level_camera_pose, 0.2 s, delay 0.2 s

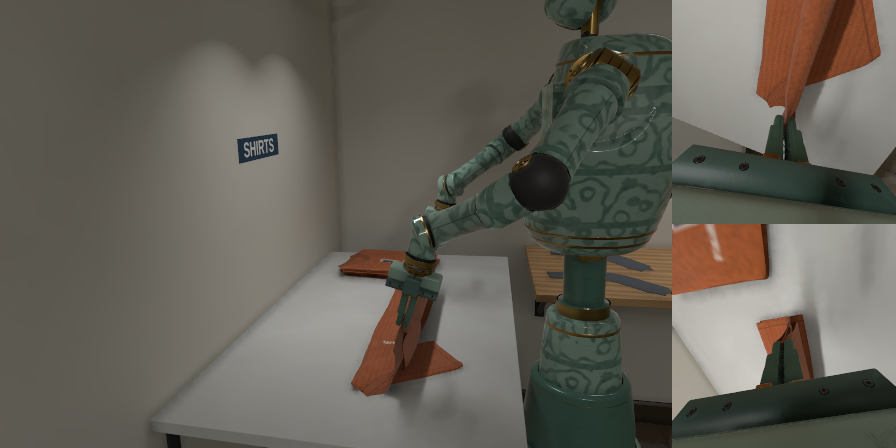R 304 456 1707, -26 96 8, 92 27 -27, 4. L 125 458 1091, -26 96 8, 93 27 -26, 4. Base. Camera 623, -1 21 98, 100 5 0
R576614677474596508592527473004 L531614523474596508593527474004 B500500500

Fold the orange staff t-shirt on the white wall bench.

R582620675467594510590534473001 L537621521467594510590534474001
